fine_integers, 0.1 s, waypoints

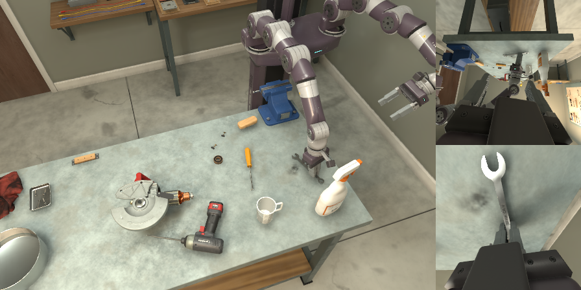R 644 -179 920, 17 6 -98, -27 96 1, 10. L 597 110 1134, -7 -78 -63, 98 -18 11, 80. Base. Camera 1208 -739 2007, -60 17 -78, 32 95 -3
64371,-17925,91986,-4013,29407,498,1001,59671,10971,113444,18673,14752,-7869,7963,0,0,0

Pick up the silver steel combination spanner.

64322,-17949,95433,-4155,29445,426,26,59645,10967,113461,18615,14742,-7848,7963,0,58,1
